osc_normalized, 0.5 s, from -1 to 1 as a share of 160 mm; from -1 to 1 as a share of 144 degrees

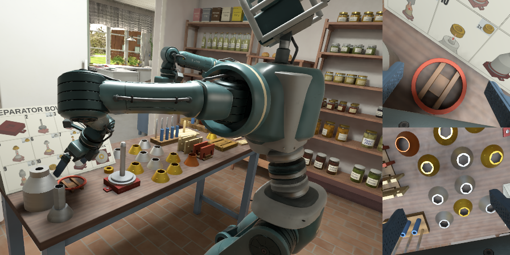R 477 11 256, 0 0 -100, 0 100 0, 110. L 513 392 74, 51 23 -83, 40 -92 -1, 108. Base. Camera -257 727 470, 61 -74 -28, -75 -65 10

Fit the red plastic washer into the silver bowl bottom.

[0.000, 0.000, 0.000, 0.000, 0.000, 0.000, -1.00, -0.008, 0.006, -0.015, 0.000, -0.007, 0.016, -0.96, 0.000, 0.000, 0.000]
